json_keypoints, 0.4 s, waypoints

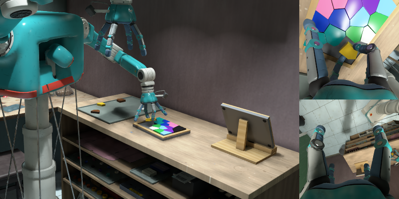R 523 -295 504, 0 0 -100, 0 100 0, 126, tips 0 -73 123, 72 0 123, 0 72 123, -72 0 123. L 370 406 56, 20 -12 -97, 74 -63 23, 29, tips 0 21 123, 88 0 115, 0 -21 123, -83 0 119. Base. Camera 985 -1274 676, -33 90 -28, 93 36 5
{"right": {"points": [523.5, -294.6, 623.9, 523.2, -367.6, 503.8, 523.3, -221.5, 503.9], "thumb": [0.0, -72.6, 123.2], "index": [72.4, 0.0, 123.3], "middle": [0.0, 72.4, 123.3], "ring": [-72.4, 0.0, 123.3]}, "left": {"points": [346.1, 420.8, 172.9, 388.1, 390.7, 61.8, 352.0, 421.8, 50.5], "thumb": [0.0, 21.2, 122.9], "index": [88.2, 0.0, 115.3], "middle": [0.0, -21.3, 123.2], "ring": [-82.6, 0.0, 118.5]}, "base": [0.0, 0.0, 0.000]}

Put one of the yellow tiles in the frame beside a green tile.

{"right": {"points": [522.8, -294.5, 624.1, 522.6, -367.5, 504.1, 522.7, -221.4, 504.1]}, "left": {"points": [348.8, 421.0, 170.4, 386.9, 396.0, 58.0, 361.1, 417.0, 49.8], "thumb": [0.0, 17.3, 121.5], "index": [88.2, 0.0, 115.5], "middle": [0.0, -14.4, 120.9], "ring": [-82.5, 0.0, 118.6]}, "base": [0.0, 0.2, 0.000]}
